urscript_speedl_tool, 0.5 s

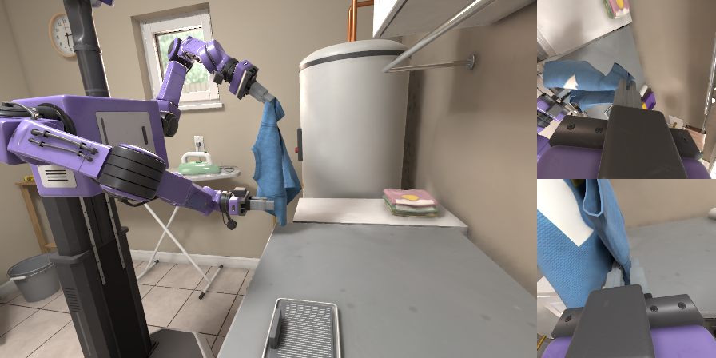R -9 264 711, 99 7 -9, -9 0 -100, 16. L 3 -46 760, 75 64 -17, 43 -67 -61, 3. Base. Camera 1222, -2 25 97, 100 6 0

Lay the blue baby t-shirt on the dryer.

speedl(in_tool([0.002, -0.001, 0.001, 0.00, 0.00, 0.00]), a=5) # right
rq_move(233) # right
speedl(in_tool([0.000, 0.000, 0.000, 0.00, 0.00, 0.00]), a=5) # left
rq_move(249) # left
set_base([0.000, 0.000, 0.000])
